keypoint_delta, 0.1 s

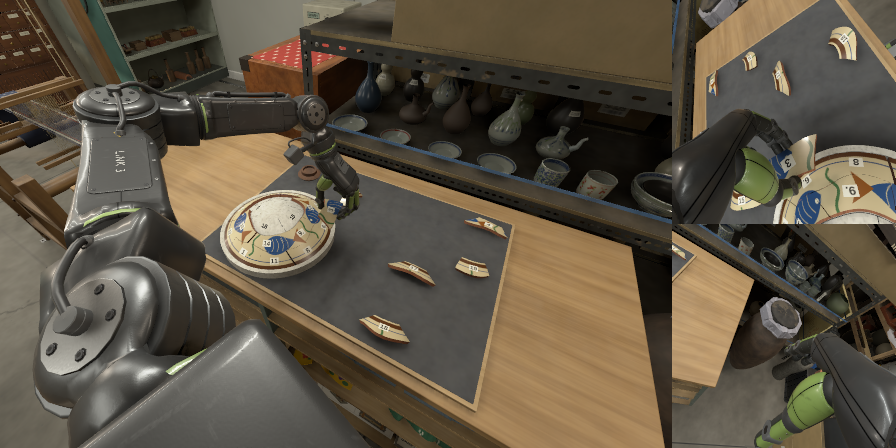R 470 229 -114, 0 100 0, 71 0 70, 96, tips 15 -12 123, 21 106 124, 4 106 125, -13 107 122, -28 104 102. L -11 464 500, -24 97 5, -92 -25 30, 34, tips 15 -22 124, 23 -71 125, 6 -71 125, -10 -42 56, -22 -42 51. Base. Head 46 46. Camera 592, 0 72 70, 100 0 0

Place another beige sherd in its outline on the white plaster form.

R500500500 L481499536501500468477496498t501488497i499506499m500506498r500500500l500500500 B500500500 E499500
